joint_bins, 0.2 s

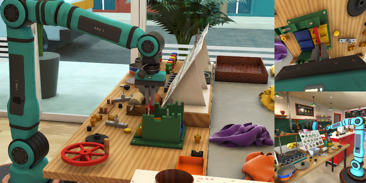R joints 11 -4 108 1 76 -98, 601 -97 915, -1 2 -100, -100 5 1, 7. Base. Camera 750 -1558 1414, -13 95 -30, 99 14 1

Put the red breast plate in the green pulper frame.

128 128 130 128 125 128 0 128 128 128
